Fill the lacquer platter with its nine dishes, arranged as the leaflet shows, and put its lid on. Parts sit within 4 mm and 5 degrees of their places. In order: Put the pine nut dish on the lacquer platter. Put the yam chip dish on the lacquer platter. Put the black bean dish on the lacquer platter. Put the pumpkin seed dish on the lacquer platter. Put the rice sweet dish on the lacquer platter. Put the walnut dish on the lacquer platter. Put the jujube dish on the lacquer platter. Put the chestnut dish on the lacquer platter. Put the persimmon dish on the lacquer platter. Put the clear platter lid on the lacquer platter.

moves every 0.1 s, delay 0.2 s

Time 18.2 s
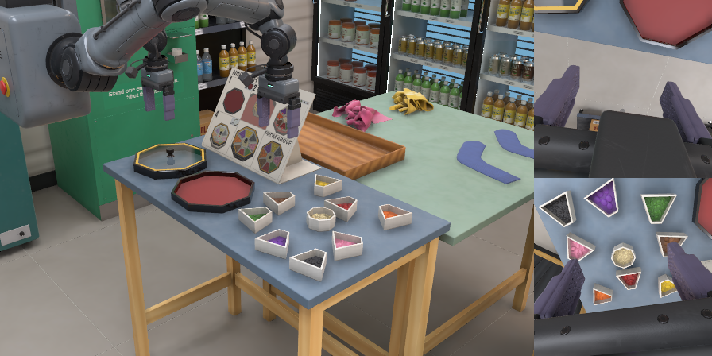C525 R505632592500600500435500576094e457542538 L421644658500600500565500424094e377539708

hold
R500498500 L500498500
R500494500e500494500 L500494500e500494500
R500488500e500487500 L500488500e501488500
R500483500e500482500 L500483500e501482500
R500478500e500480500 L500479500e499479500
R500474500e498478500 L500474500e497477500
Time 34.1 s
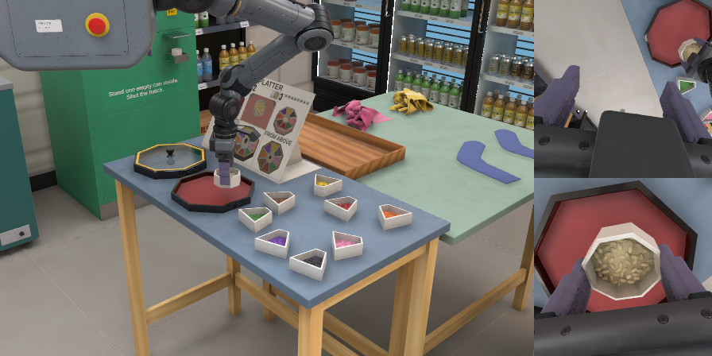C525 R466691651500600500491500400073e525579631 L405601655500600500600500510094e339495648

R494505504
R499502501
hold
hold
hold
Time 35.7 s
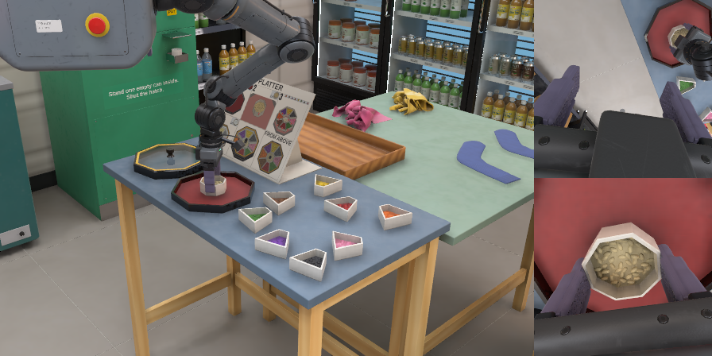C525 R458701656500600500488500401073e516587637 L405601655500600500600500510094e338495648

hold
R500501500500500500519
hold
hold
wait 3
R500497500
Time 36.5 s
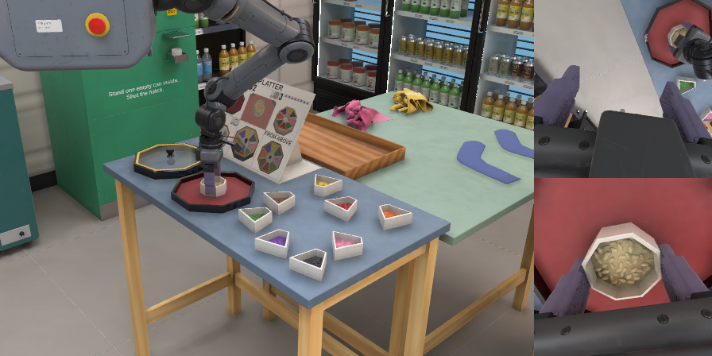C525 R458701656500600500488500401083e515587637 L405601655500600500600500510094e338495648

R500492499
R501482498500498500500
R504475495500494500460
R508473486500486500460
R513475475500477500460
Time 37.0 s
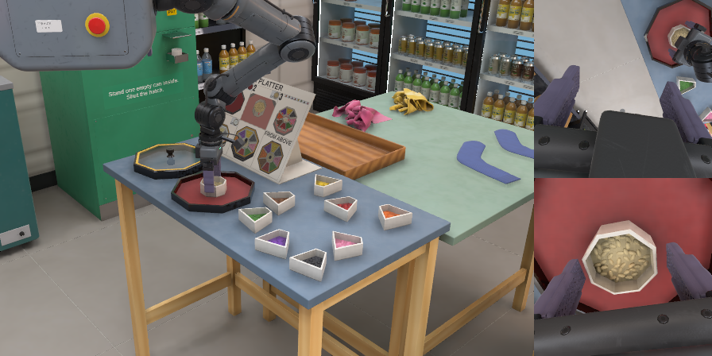C525 R458696656500600500491500400092e518583636 L405601655500600500600500510094e338495648

R517484466500470500500
R519493462500465500500
R519498459500463500460
R520500459500463500460
R520500459500463500470
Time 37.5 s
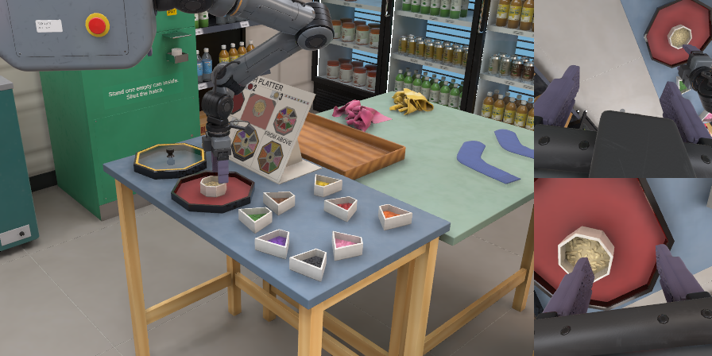C525 R465687642500600500536500407063e528575628 L405601655500600500600500510094e338495648

R520500459500462500500
R520500459500462500500
R520500459500462500500
R520500460500462500500
R521500460500462500500
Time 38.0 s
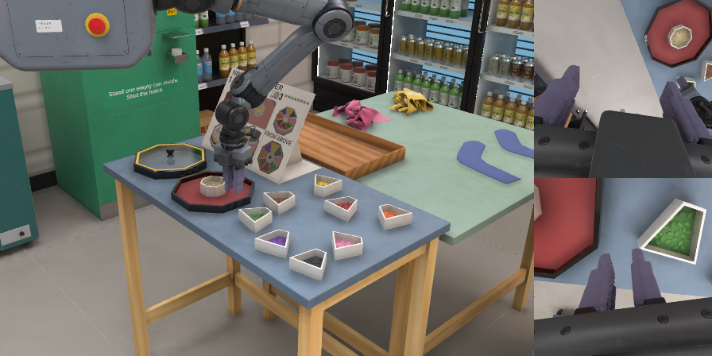C525 R477686616500600500592500460022e538565611 L405601655500600500600500510094e338495648

R520500460500462500500
R520500459500462500500
R520500459500462501500
R520500460500463501500
R520501461501463500500
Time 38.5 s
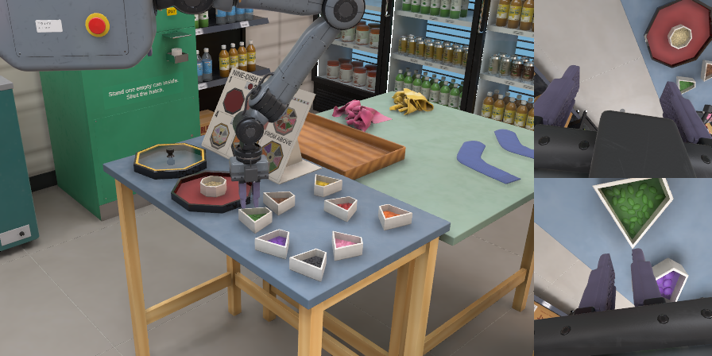C525 R488686596500600500597500524022e540558602 L405601655500600500600500510094e338495648

R518503462501464500500
R515505468500469500500
R512506476500477500500
R507504486500487500500
R502503494500495500500
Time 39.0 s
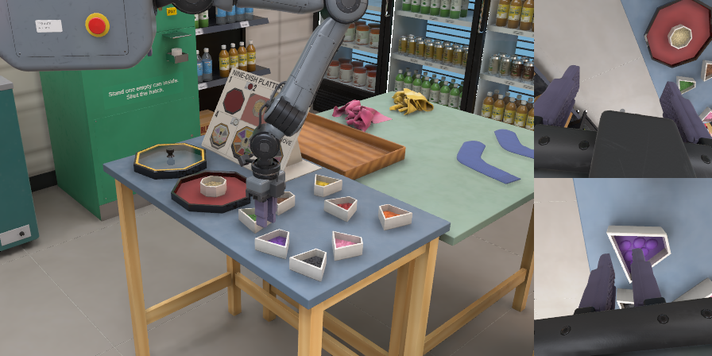C525 R498688575500600500561500579022e541558598 L405601655500600500600500510094e338495648

hold
hold
R501500500500500500500
hold
R500500500
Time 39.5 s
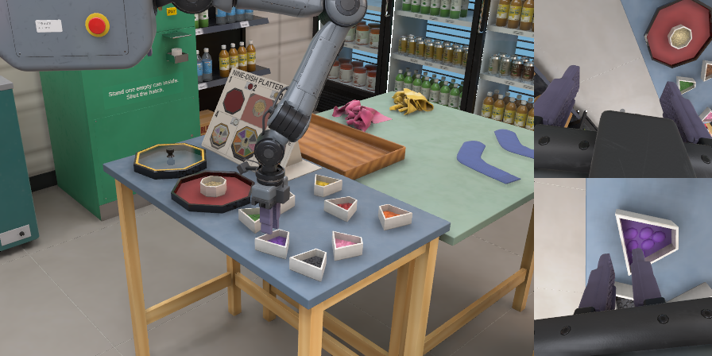C525 R500689571500600500551500586022e541560598 L405601655500600500600500510094e338495648

R500502500
R500505500
R500512500500499500500e498511499
R500519500
R500523499
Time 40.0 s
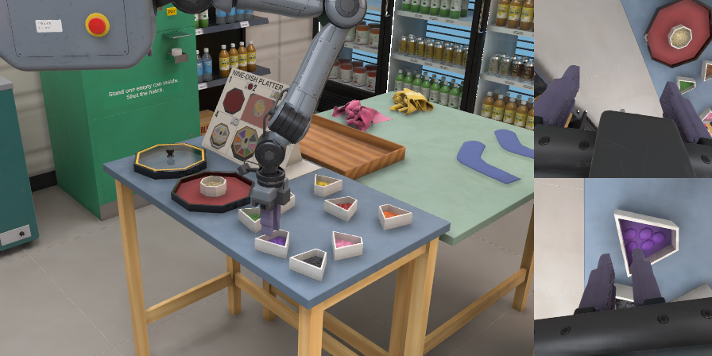C525 R500692572500600500550500586022e540562598 L405601655500600500600500510094e338495647

R500522501500500500478
R500515500
R500507500
R500502500
hold
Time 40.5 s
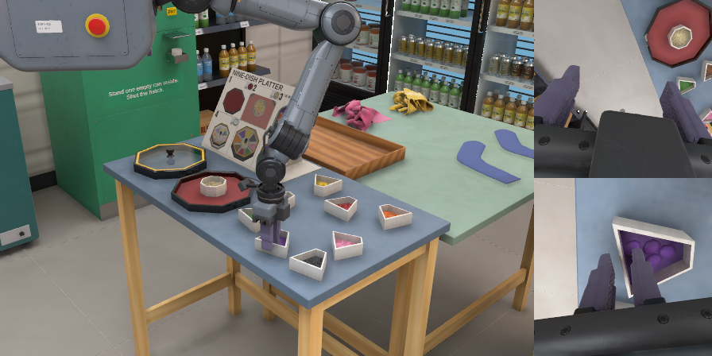C525 R500701571500600500550500587022e538570599 L405601655500600500600500510094e338495647

hold
hold
hold
hold
hold
hold
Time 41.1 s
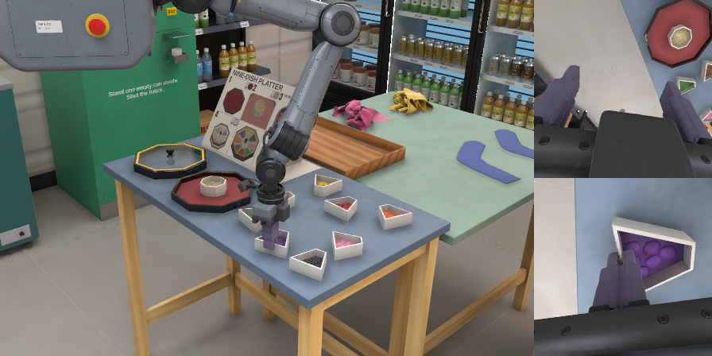C525 R500701571500600500550500587003e538570600 L405601655500600500600500510094e338495647

R500497500
R500492500
R500482501
R500473503500502500500
R497471511500508500500
R492475522500515500500
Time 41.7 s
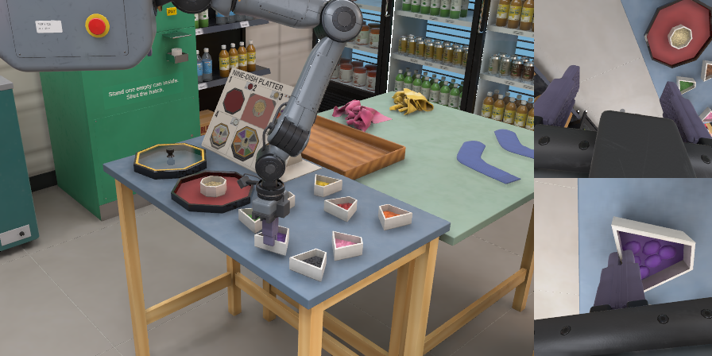C525 R500697571500600500550500587002e539567599 L405601655500600500600500510094e338495647

R487485537500525500500
R483494549500533500500
R481498555500537500500
R481499556500539500500
R481500556500540500500
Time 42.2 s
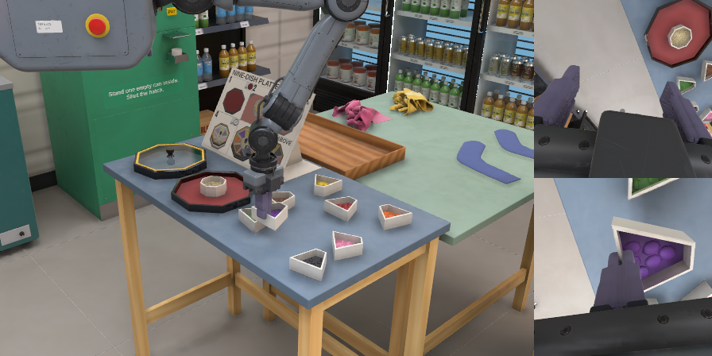C525 R494686590500600500583500556002e541555600 L405601655500600500600500510094e338495647

R481500556500539500500
R481500556500539500500
R481500556500539500500
R481500556500540500500e487522530
R480500556500540500500e484522533
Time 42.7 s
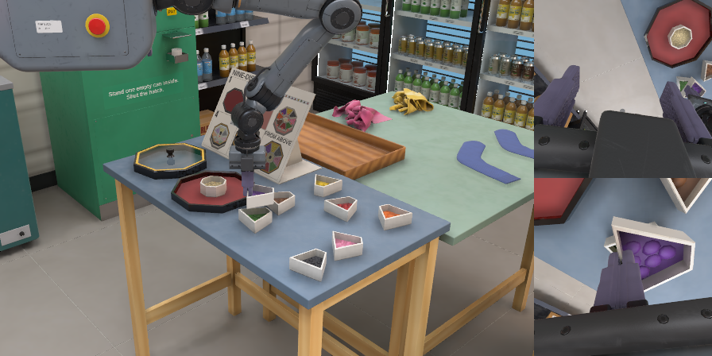C525 R484686618499600500600501492002e539562607 L405601655500600500600500510094e338495647

R480500557499539499500e483522533
R481500556499539500500e480522531
R481500556500540500500e478520531
R481500555500539499500e475519532
R480500556500539499500e473518531
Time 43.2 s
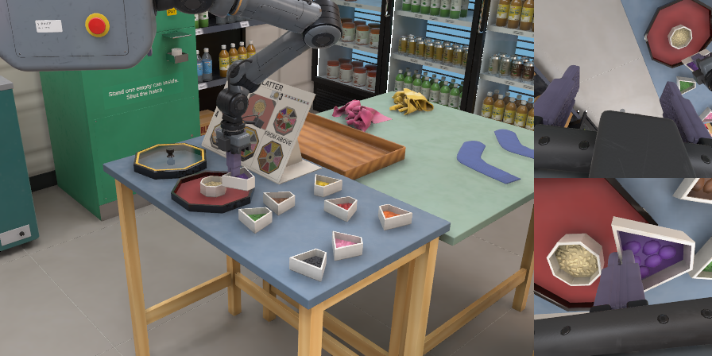C525 R473686650499600500567500426002e530574624 L405601655500600500600500510094e339495647

R481501554500538500500e472516529
R485503545500532500500
R488505535500524500500
R493504520500514500500
R497502508501506500500
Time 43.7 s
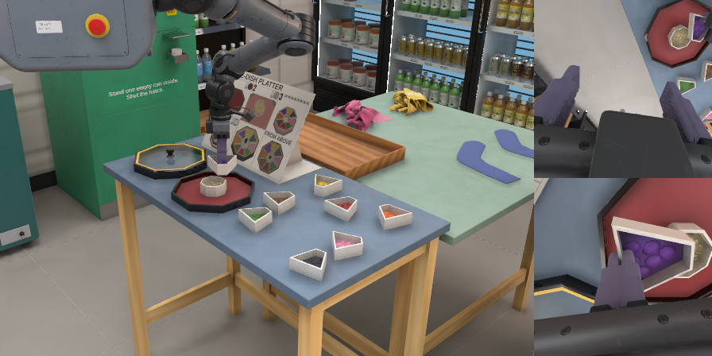C525 R463687679500600500502500400002e515584640 L405601655500600500600500510094e338495647

R500501502
hold
R500500501500500500500
hold
hold
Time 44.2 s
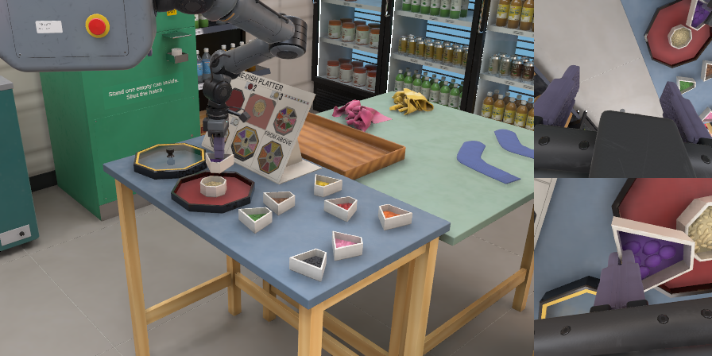C525 R461689685500600500488500401002e512586643 L405601655500600500600500510094e338495647

hold
R501501499
R501505498
R500509497
R499511497
R500512497
R500512498
R500512499
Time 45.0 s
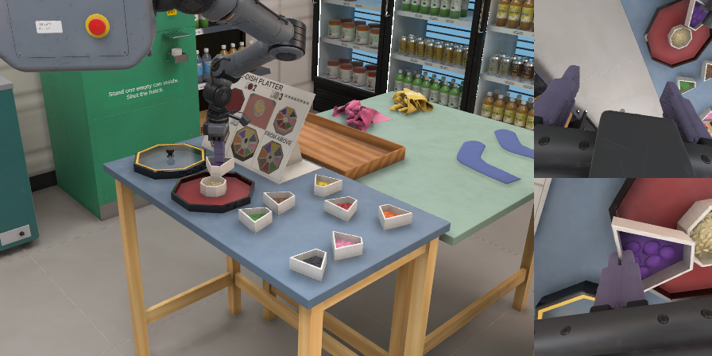C525 R461693684500600500488500401002e511588642 L405601655500600500600500510094e338495647

R500511500
R500509500
R500505500
R500502500
R500501500
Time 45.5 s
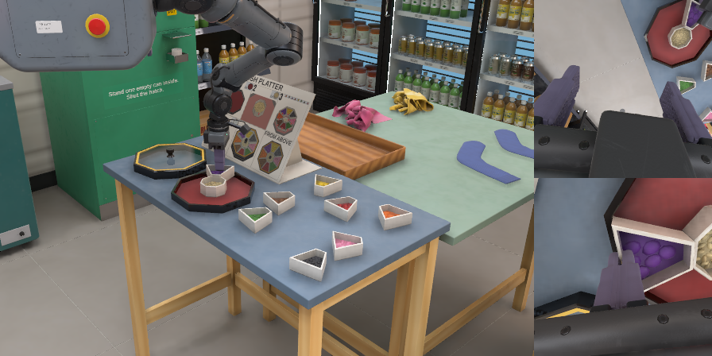C525 R461699683500600500488500401002e509590642 L405601655500600500600500510094e338495647

hold
hold
R500501500500500500520
hold
hold
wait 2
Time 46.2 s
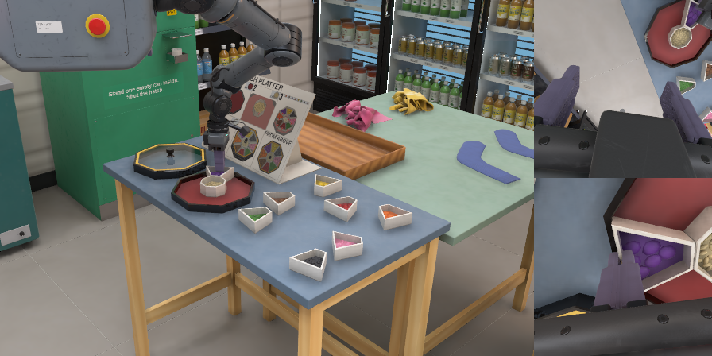C525 R461699683500600500488500401002e508591642 L405601655500600500600500510094e338495647

hold
R500497500
R500492500
R501483498500501500500
R503476493
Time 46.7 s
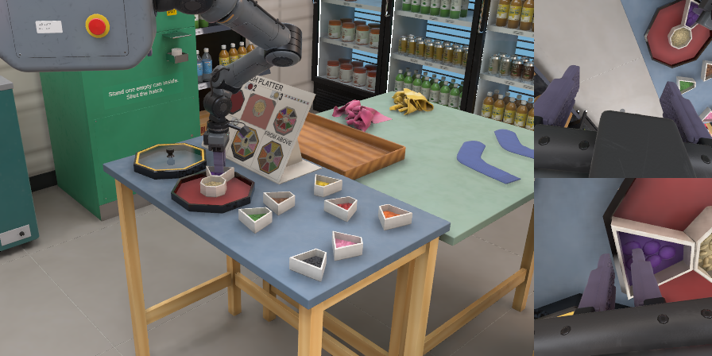C525 R461699683500600500488500401022e509591642 L405601655500600500600500510094e338495647

R510476480500502500500
R515479467500504500500
R519488455499505500500
R521495450499505500500
R523499447500506500500
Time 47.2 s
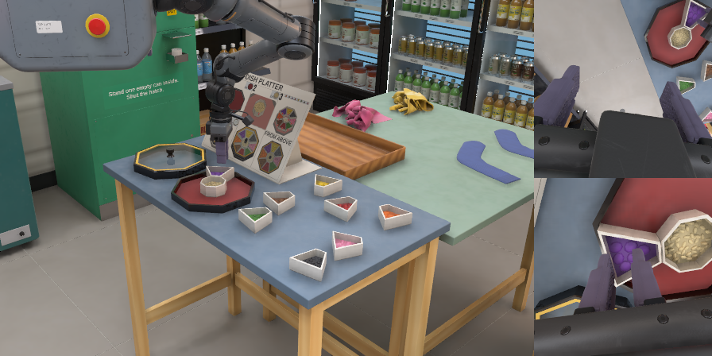C525 R466687672500600501484501401022e521583633 L405601655500600500600500510094e338495647

R524500446500506500500e526477468
R523500446500506500500
R523500448500505501500
R524501446499505501500
R524500446500506500500
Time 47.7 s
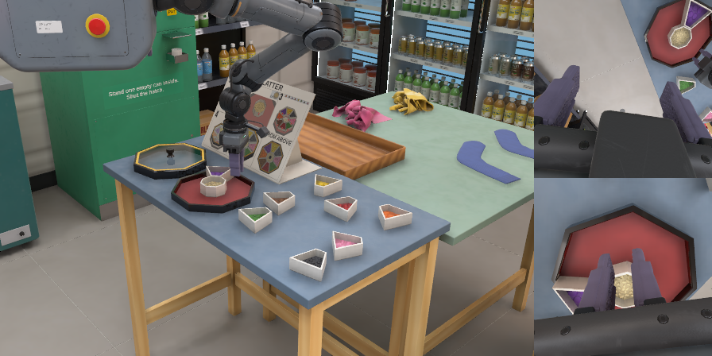C525 R479686643500600500473501404022e535571615 L405601655500600500600500510094e338495647

R523500447500506500500
R523500447500506500500
R523500447500506500500
R523500447500506500500
R523500447500505501500
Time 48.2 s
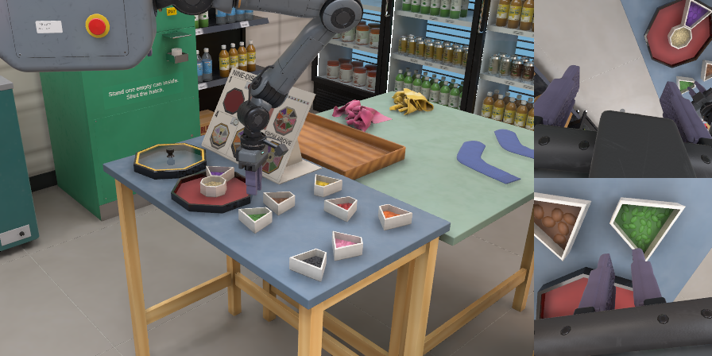C525 R491686616500600500463500407022e540559604 L405601655500600500600500510094e338495647

R524500447500505501500
R524500447501506500500
R523500447501506500500
R523500447500506500500
R523500447500506500500
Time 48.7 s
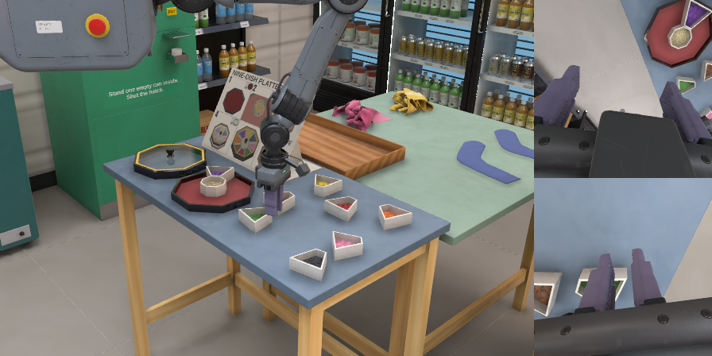C525 R504686586500600500453500411022e542550598 L405601655500600500600500510094e338495647

R523501448500506500500
R522502450500505499500
R518504458500504500500
R513506469500504500500
R508505483
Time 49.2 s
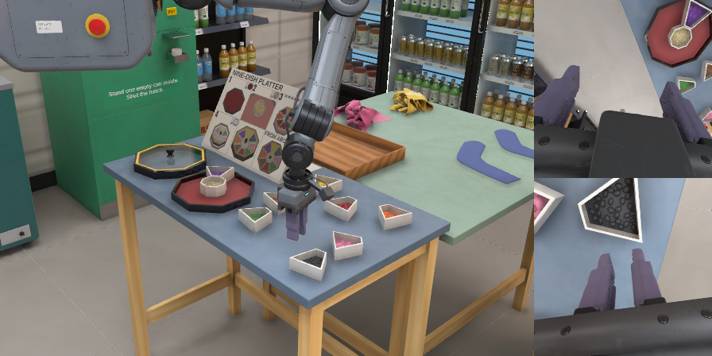C525 R517687557500600500444500417022e541556595 L405601655500600500600500510094e338495647

R503503493
hold
R500500499
hold
hold
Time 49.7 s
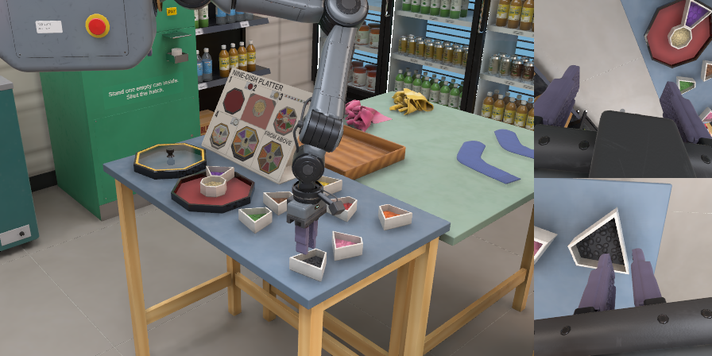C525 R521689548500600500441500419022e541562592 L405601655500600500600500510094e338495647

R500503501
R500506501
R500513501
R500520501e495520501
R500522501e494522501
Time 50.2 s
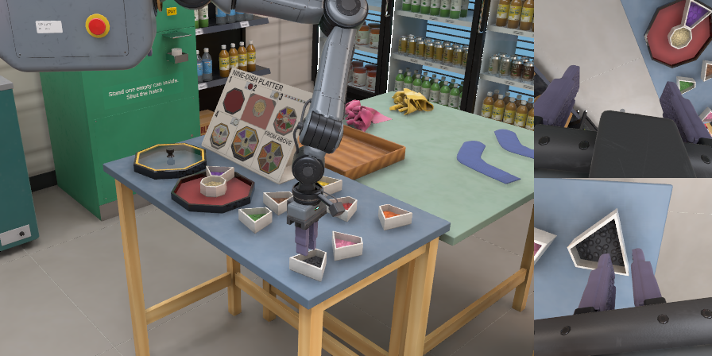C525 R521690548500600500441500419022e540563592 L405601655500600500600500510094e338495647

R500521501500500500478e495518498
R501515499500500500500
R500508499
hold
hold
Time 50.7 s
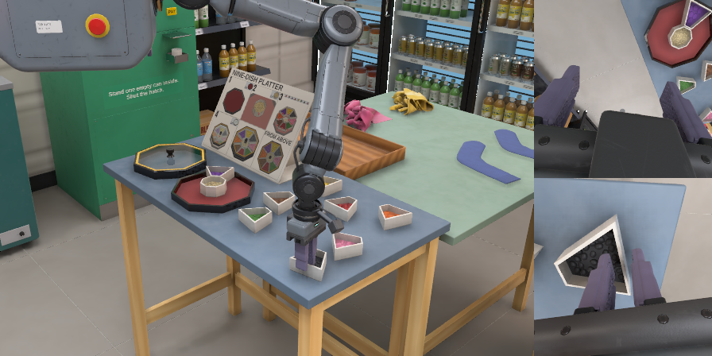C525 R521701548500600500441500419022e538572592 L405601655500600500600500510094e338495647

hold
R500497500
R500492500
R500481500
R500472503500498500500
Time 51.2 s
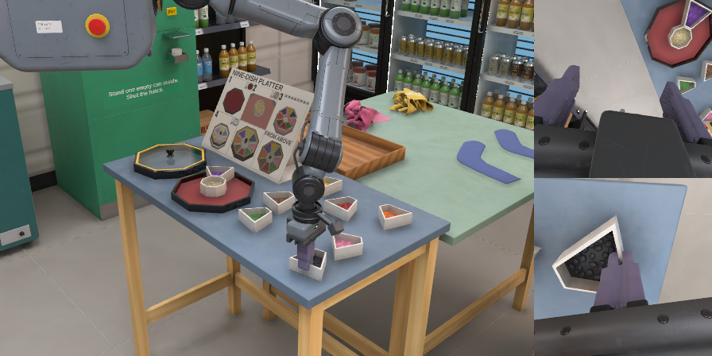C525 R521700548500600500441500419002e538571592 L405601655500600500600500510094e338495647

R497471512500493500500
R493476524500487500500
R487485539500479500500
R483494550500472500500
R481499556500468500500
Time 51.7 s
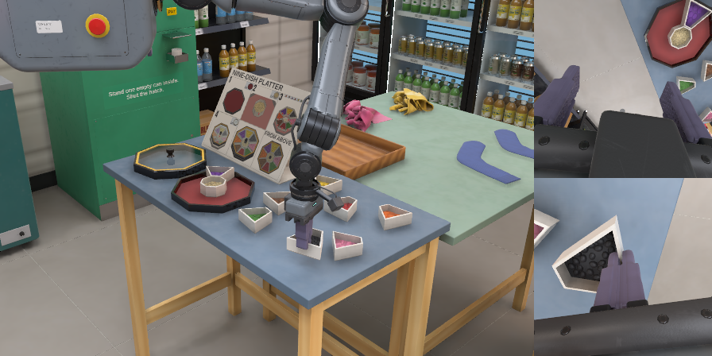C525 R519688554500600500450500413002e541559594 L405601655500600500600500510094e338495647

R481499558500467500500
R482499558500467500500
R481500559500467501500
R481500558500467501500
R481500558500467500500
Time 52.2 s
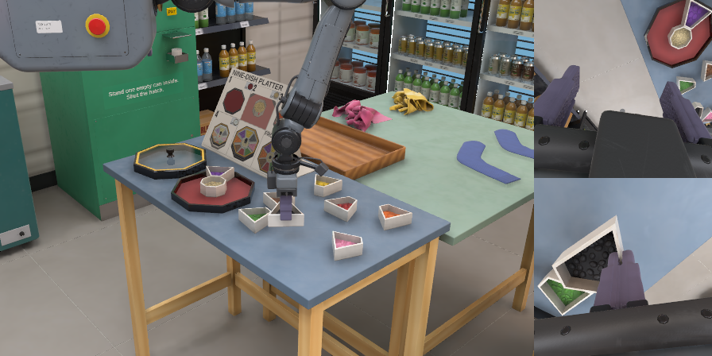C525 R508686587500600500515500401002e542548598 L405601655500600500600500510094e338495647

R480500558500467500500
R480500558500467500500
R481500558500467500500
R481500558500467500500
R482501558500468500500
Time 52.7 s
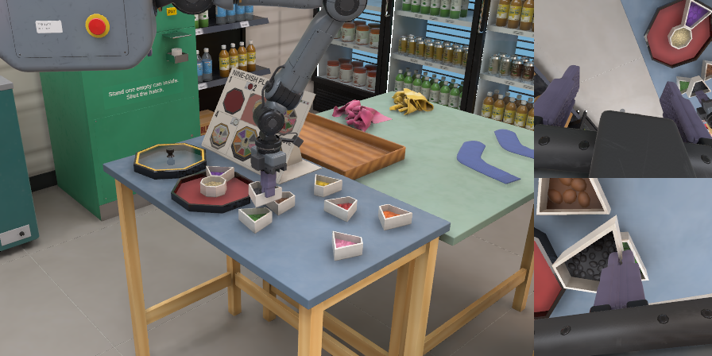C525 R497686620500600500571500430002e540557604 L405601655500600500600500510094e338495647

R482502556500469500500e488526528
R484503547500473500500
R488504537501479499500
R494505520501488499500
R497503509500495500500
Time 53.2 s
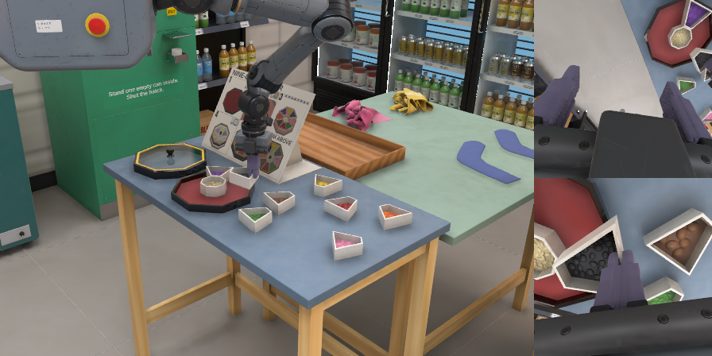C525 R488687647500600500597500476002e535569615 L405601655500600500600500510094e339495647

hold
hold
hold
hold
R500502500
R499505500
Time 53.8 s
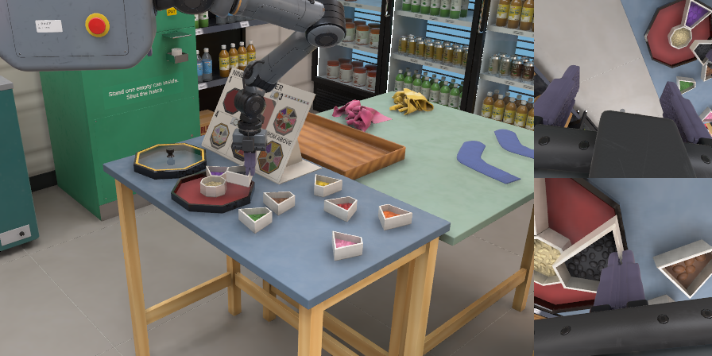C525 R486689653500600500599500488002e533572619 L405601655500600500600500510094e338495648

R498508499
R497511499
R497512500
R498512501
R499512500
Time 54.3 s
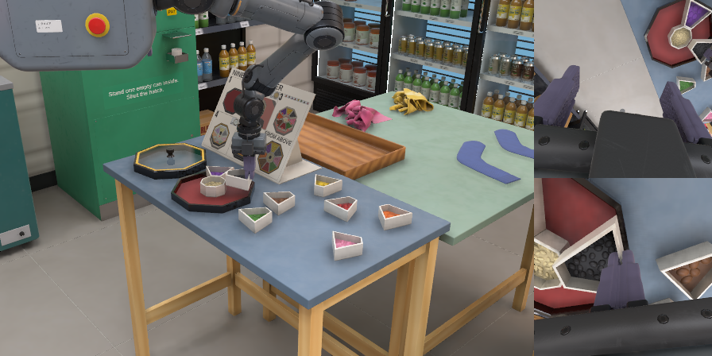C525 R485693653500600500599500488002e532575620 L405601655500600500600500510094e338495648

R500511500
R500509500
R500506500
hold
R501500500
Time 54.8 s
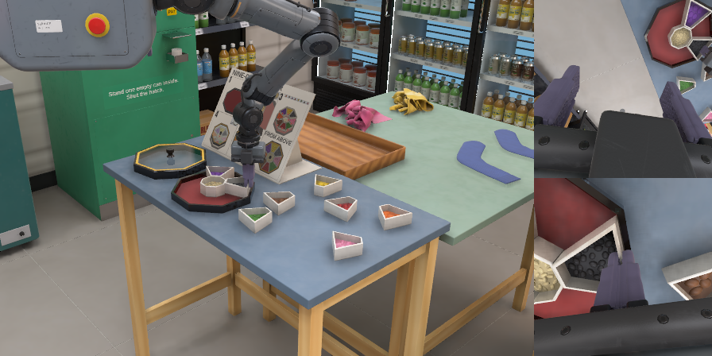C525 R485698653500600500599500488002e530578620 L405601655500600500600500510094e338495647

R501500500
hold
R500500500
R500500500500500500520
R500501500
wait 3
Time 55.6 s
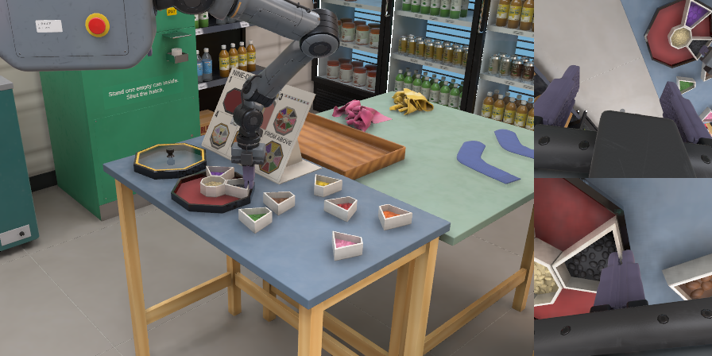C525 R485699653500600500599500488007e530579620 L405601655500600500600500510094e338495648

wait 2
R500497500
R500492500
R500483499501502500500
R500476496500506500500
R500475490500514500500
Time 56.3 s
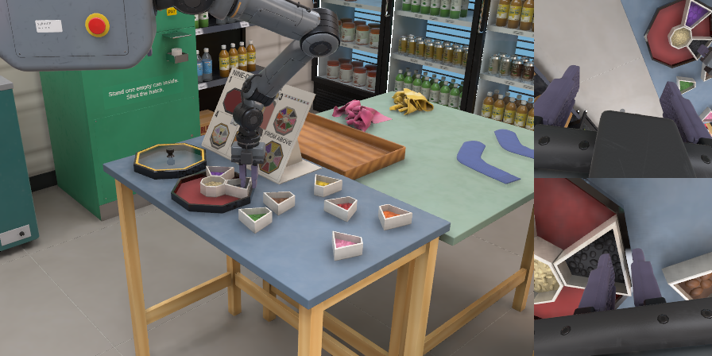C525 R485697653500600500599500487022e531576619 L405601655500600500600500510094e338495648

R499479486500523500500
R500488479499531500500
R500495477500536501500
R500499476500538501500
R500500475500538500500
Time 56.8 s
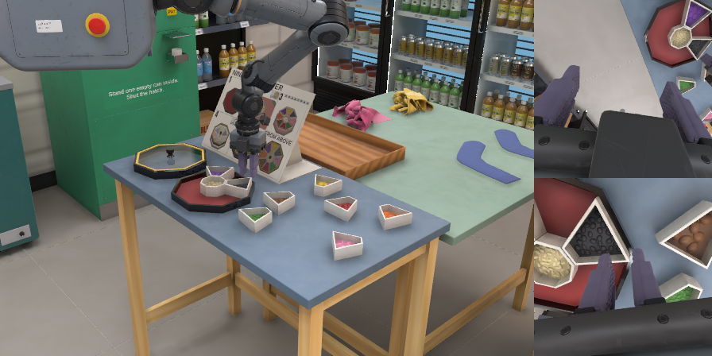C525 R485687646500600500589500455022e535570615 L405601655500600500600500510094e338495648

R499500475500538500500
R499500475500538500500
R500500476500538500500
R500500476500538500500
R500500475500538500500
